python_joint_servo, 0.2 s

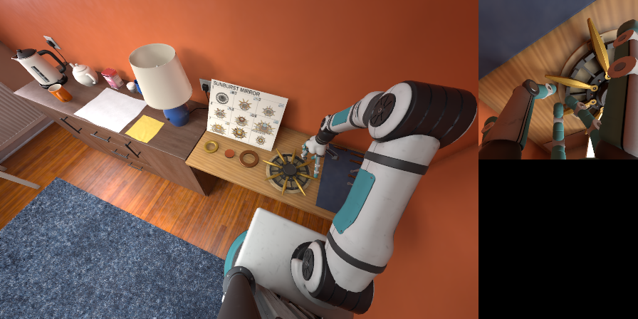R joints -6 38 106 2 35 -93, 577 60 64, 1 2 -100, -13 99 1, 24, tips 0 -20 147, 113 -37 129, 12 16 147, -12 17 147, -112 -36 129. Torso joints 710. Base. Camera 4 214 830, 46 20 -87, 40 -91 0
arm.servo_j([-0.106, 0.664, 1.854, 0.028, 0.612, -1.616])
arm.gripper.move(0.024)
arm.move_thumb(0.000, -0.020, 0.147)
arm.move_index(0.113, -0.037, 0.129)
arm.move_middle(0.012, 0.016, 0.147)
arm.move_ring(-0.012, 0.017, 0.147)
arm.move_little(-0.112, -0.036, 0.129)
torso.move(0.710)
base.move(0.000, 0.000, 0.000)

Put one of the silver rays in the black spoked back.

arm.servo_j([0.013, 0.689, 1.805, 0.005, 0.640, -1.454])
arm.move_thumb(0.000, -0.019, 0.147)
arm.move_index(0.112, -0.036, 0.129)
